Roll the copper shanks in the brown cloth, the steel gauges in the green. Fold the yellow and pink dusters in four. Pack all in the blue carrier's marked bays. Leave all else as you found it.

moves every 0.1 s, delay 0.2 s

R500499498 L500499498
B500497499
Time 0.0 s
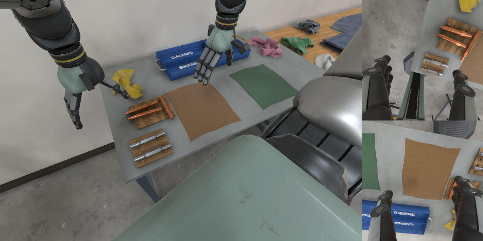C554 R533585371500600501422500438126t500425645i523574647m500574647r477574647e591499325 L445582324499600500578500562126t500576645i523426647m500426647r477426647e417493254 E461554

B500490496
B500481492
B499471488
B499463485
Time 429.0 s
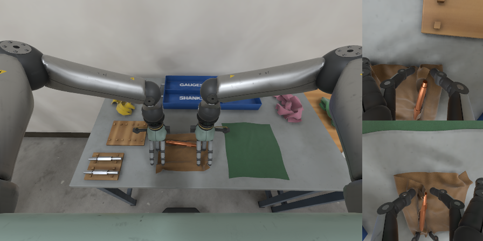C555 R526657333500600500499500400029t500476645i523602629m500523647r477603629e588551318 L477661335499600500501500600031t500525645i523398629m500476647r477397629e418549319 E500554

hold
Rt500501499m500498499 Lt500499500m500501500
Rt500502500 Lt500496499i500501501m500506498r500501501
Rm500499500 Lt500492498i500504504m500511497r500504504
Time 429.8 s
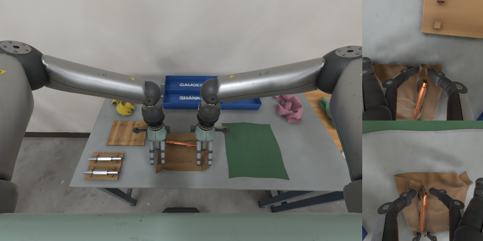C555 R526657333500600500499500400026t500478645i523602629m500522647r477603629e588551319 L477661335499600500501500600020t500521644i523399631m500483645r477400631e418549320 E500554

R500500498t500510497i500495505m500485495r500495504 Lt500488496i500505504m500518493r500506505
Rt500514495i500494505m500480492r500493506 Lt500487495i500506505m500519492r500506505
Rt500512496i500494505m500484494r500494505 Lt500491497i500505504m500511496r500506505
Rt500495503i500504496m500509505r500504496 Lt500496499i500504503m500503500r500506505
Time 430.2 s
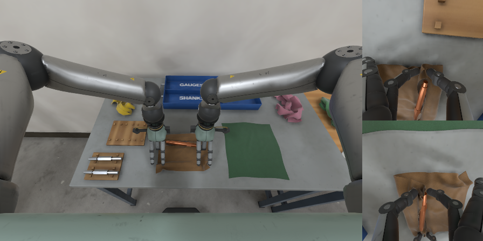C555 R526657333500600500499500400013t500482643i523601631m500514644r477601631e588551319 L477661335499600500501500600009t500516643i523403634m500490643r477400632e417549320 E500554

Rt500496502i500505495m500506504r500505495 L500499498t500497500i500504503m500502501r500507505
Rt500502500i500501499m500497500r500501499 Lt500495499m500504499
Rt500509497i500494505m500485494r500494505 Lt500492498m500509497
R500499498t500507498i500494505m500489496r500494505 L499499498t500491497m500511496r500504502
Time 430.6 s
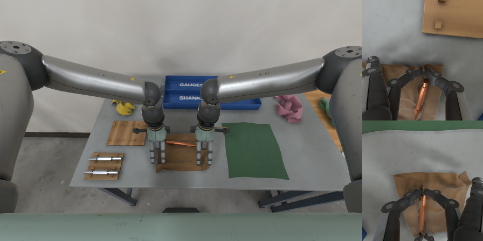C555 R526658332500600500499500400007t500486643i523600632m500511645r477599632e588551319 L477661334499600500501500600001t500513642i523409639m500494642r477408638e417549319 E500554

Rt500510496i500494505m500487494r500494505 Lt500490496m500512495r500504503
Ri500493505r500493505 Lt500489495m500513494r500505503
Rt500510496i500493504r500493504
Ri500493504m500486493r500493504 L501500498m500513494r500500499
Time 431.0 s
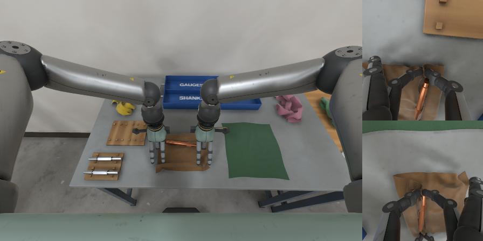C555 R526657332500600500499500400000t500488643i523595636m500505643r477595636e588551318 L477661334499600500501500600000t500512643i523410640m500495643r477413641e417549319 E500554

R500500499t500511496i500493504r500493504 Lm500514494r500500499
Ri500493504r500493504 Lt500488495r500502501
Ri500493504m500485493r500493504 Li500501501r500505503
Lr500506503
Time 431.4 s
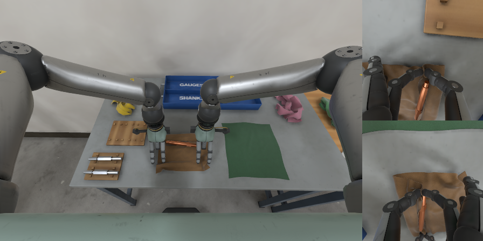C555 R526658332500600500499500400000t500489643i523586641m500505643r477586641e588551319 L477661334499600500501500600000t500512643i523410640m500495643r477416642e417549319 E500554

Rt500511495i500496502r500497501 Lt500487495m500514493r500503501
Rm500484492
Rr500498500 Lr500501500
Lm500515493
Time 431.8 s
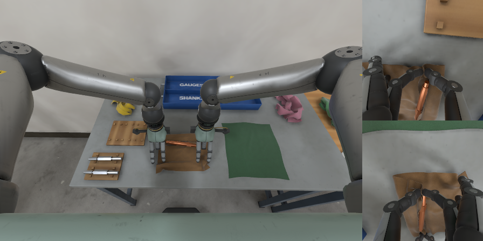C555 R526658332500600500499500400000t500489643i523578645m500505644r477579645e588552319 L477661334499600500501500600000t500512644i523412640m500495643r477421645e417549319 E500554

hold
R501499499 L499499499t500487494
R502496500 L499497500
R503493501 L499494502
R505489503 L500491504
R507486505 L499489506500499499500
R507485507 L499488506
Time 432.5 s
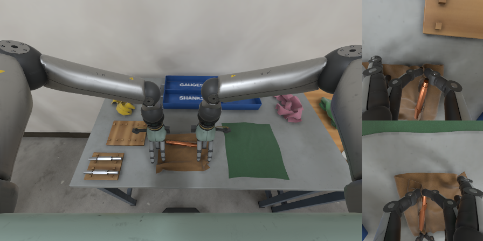C555 R526656333500600500499500400000t500489643i523578645m500505644r477577645e589551318 L477660334500600500501500600000t500512644i523412640m500495644r477422645e417549319 E500554

R506485507 L498488507500500500500
R505485508 L498487508
R505485508 L499486509
R505484509 L499486509
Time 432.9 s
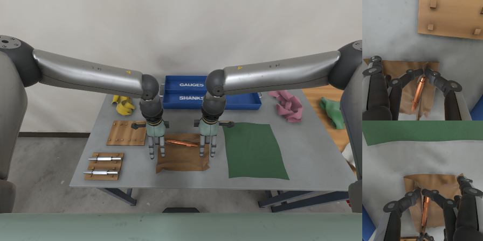C555 R529650336500600500499500400000t500489643i523578645m500505644r477577645e592547317 L476655337500600500500500600000t500512644i523412640m500495644r477422645e416546319 E500554

R504485509 L498486508
R503488507 L498488506
R501492505 L499491504
R500496501 L500495502
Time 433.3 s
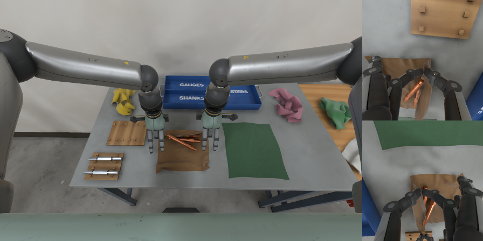C555 R531644340500600500499500400000t500489643i523578645m500505644r477577645e594543316 L476649342500600500500500600000t500512644i523412640m500495644r477422645e416542318 E500554

R500498499
hold
hold
hold
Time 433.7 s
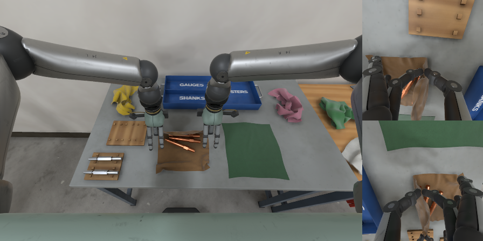C555 R532642341500600500499500400000t500489643i523578645m500505644r477577645e594542316 L476647343500600500500500600000t500512644i523412640m500495644r477422645e416541318 E500554

hold
hold
hold
R499499499
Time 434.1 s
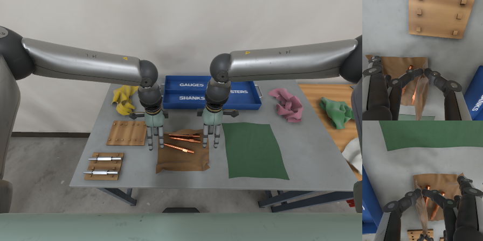C555 R532642341500600500499500400000t500489643i523578645m500505644r477577645e594542316 L476647343500600500500500600000t500512644i523412640m500495644r477422645e416541318 E500554

hold
hold
hold
hold
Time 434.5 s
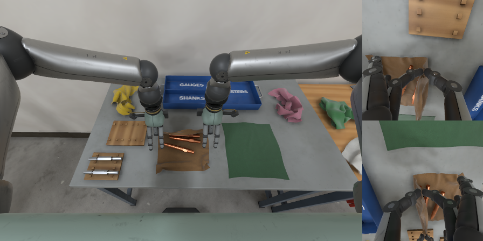C555 R531642341500600500499500400000t500489643i523578645m500505644r477577645e593542316 L476647343500600500500500600000t500512644i523412640m500495644r477422645e416541318 E500554

hold
R499500497501501500500
R498501496503503500500
R496502494505505499500e495499502
R495504492508506498500
R493505490510508497500
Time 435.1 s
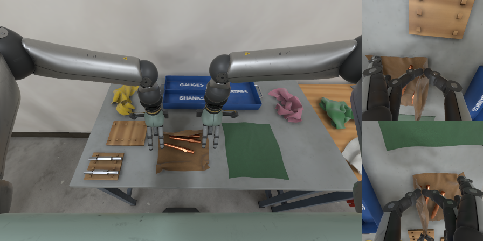C555 R531642341500600502497502400000t500489643i523578645m500505644r477577645e594542316 L476647343500600500500500600000t500512644i523412640m500495644r477422645e416541318 E500554

R492506488511509497500e481498506
R491506489513510496500e473492508
R491506488514511496500e466495509
R490506487514512496500e459495509
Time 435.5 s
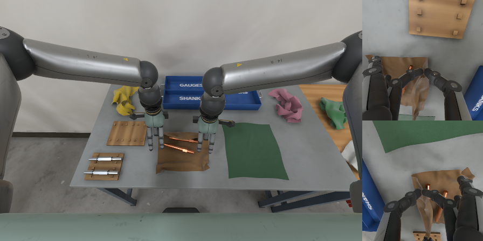C555 R528645337505599515486516402000t500489643i523578645m500505644r477577645e589542318 L476648343500600500500500600000t500512644i523412640m500495644r477422645e416541318 E500554

R490507487514512497500e451495508 Le503498501
R491506488513511497500e446495505
R491505489512510497500e443495501
R493505491511509497500e448496498
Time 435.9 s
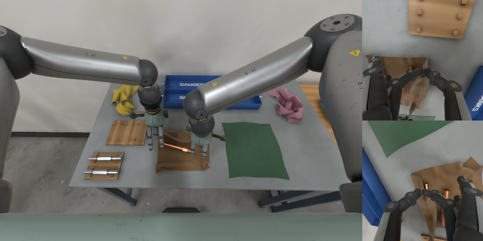C555 R524648333515593534471536411000t500489643i523578645m500505644r477577645e571539322 L476647343500600500500500600000t500512644i523412640m500495644r477422645e416540318 E500554

R494504492509507498500e453497495
R496502494506505498500e467497495
R498501496504504499500t500512495e479498496
Re488498497
